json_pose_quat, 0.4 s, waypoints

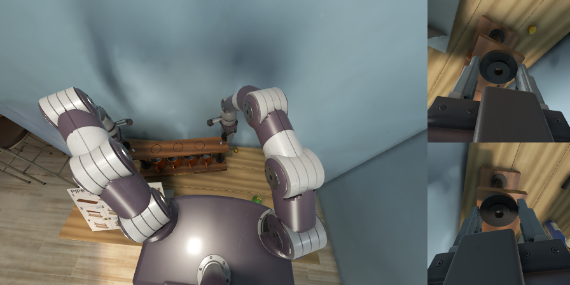R 500 -14 288, 0 -1 -100, -88 -48 1, 57. L 387 508 288, 0 1 -100, 88 47 0, 57. Base. Camera 14 11 970, 54 5 -84, 9 -100 0
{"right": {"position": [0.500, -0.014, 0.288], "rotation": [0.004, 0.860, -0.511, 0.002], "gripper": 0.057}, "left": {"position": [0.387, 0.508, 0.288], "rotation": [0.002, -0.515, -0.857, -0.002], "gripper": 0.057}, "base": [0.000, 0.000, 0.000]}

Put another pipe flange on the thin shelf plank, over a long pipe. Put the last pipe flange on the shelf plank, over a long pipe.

{"right": {"position": [0.492, 0.002, 0.279], "gripper": 0.044}, "left": {"position": [0.392, 0.491, 0.281], "rotation": [0.002, -0.515, -0.857, -0.003], "gripper": 0.045}}
